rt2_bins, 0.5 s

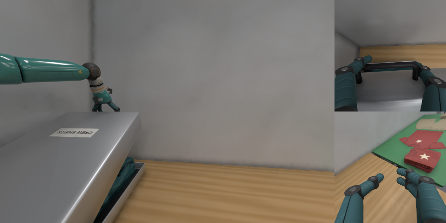R 618 -367 257, 84 -19 -50, -29 -95 -13, 28, tips 0 -23 145, 12 22 147, -12 22 147. L 486 680 289, 47 27 -84, 43 -90 -4, 110, tips 0 63 147, 12 -48 149, -12 -81 143. Base. Head 38 0. Camera 179 55 318, 79 62 0, 62 -79 0

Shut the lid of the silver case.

0 128 128 128 128 128 128 199 128 128 128 128 128 128 128 128 128 126 129 128 128 129 129 62 128 130 128 128 129 129 128 125 127 128 129 127 128 128
